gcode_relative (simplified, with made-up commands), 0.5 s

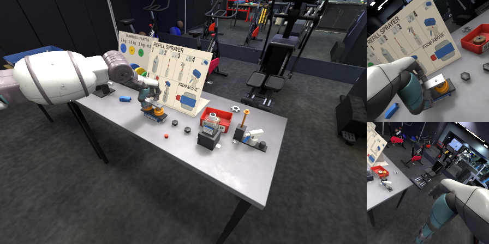R 480 -459 1270, 0 1 -100, 100 -1 0, 119, tips 21 -14 152, 30 130 154, 6 130 155. L 789 328 926, 0 0 -100, -97 26 0, 9, tips 24 -37 133, 26 -76 135, 9 -56 78. Base. Head 15 42. Camera 226 21 1371, 72 19 -67, 26 -97 0

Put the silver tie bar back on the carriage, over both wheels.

T2 G91 G1 X2.7 Y-1.3 Z-0.3 A0.0 B0.0 C0.0 S0.0
